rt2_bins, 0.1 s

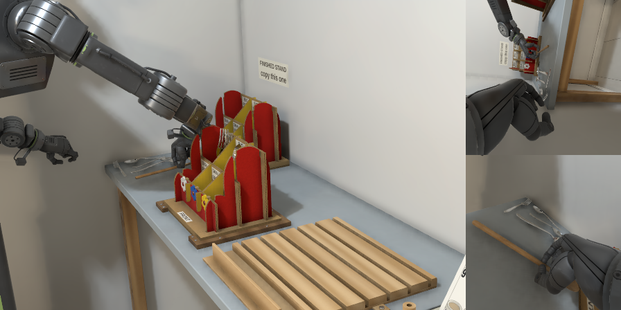R 511 -70 -3, -13 4 -99, 31 95 0, 0, tips 15 31 90, 16 47 91, 6 37 54, -8 33 49, -18 33 44. L 273 171 36, 47 39 -79, -76 64 -14, 6, tips 14 -26 91, 15 -53 92, 5 -36 62, -8 -34 55, -18 -33 50. Base. Camera -601 -1499 612, 65 69 -31, 71 -70 -6

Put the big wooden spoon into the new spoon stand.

0 128 128 128 128 128 128 255 128 128 128 128 128 128 128 128 128 128 128 128 128 128 128 128 128 128 128 128 128 234 128 128 128 128 128 128 128 128 128 128 128 128 128 128 128 128 128 128
